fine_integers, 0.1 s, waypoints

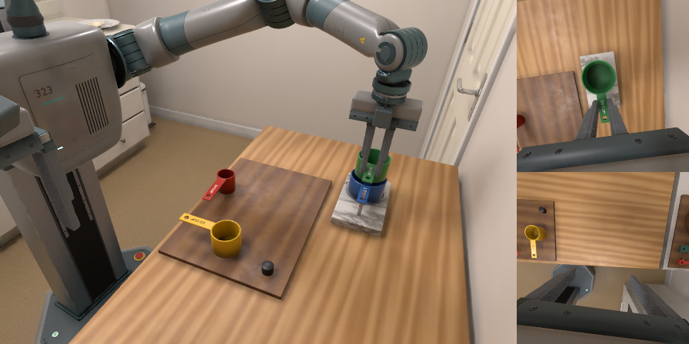R 467 -332 255, 0 0 -100, 0 -100 0, 128. L 761 242 137, 0 0 -100, 100 9 0, 21. Camera 841 -433 568, -39 72 -58, 87 48 1
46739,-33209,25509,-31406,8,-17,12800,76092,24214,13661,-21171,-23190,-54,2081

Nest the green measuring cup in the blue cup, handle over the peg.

46703,-33221,25518,-31372,22,18,12800,76021,24206,10741,-21173,-23177,-65,0
